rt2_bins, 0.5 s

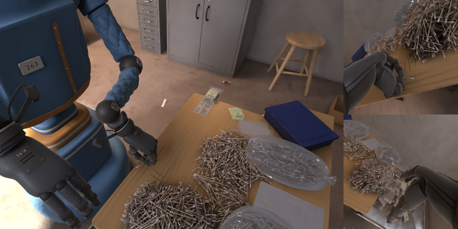R 549 -261 261, 0 0 -100, 100 0 0, 96, tips 17 -13 122, 29 106 123, 6 107 125, -18 107 121. L 535 -13 26, 4 -1 -100, -97 -25 -4, 0, tips 17 -39 107, 24 -50 109, 6 -44 70, -13 -40 62. Camera 821 -329 656, -36 62 -70, 87 50 0

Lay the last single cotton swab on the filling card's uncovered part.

0 128 128 128 128 128 128 0 128 128 128 128 128 128 128 128 128 128 128 128 129 141 131 128 126 132 254 128 128 128 128 128 128 128 128 128 128 128 128
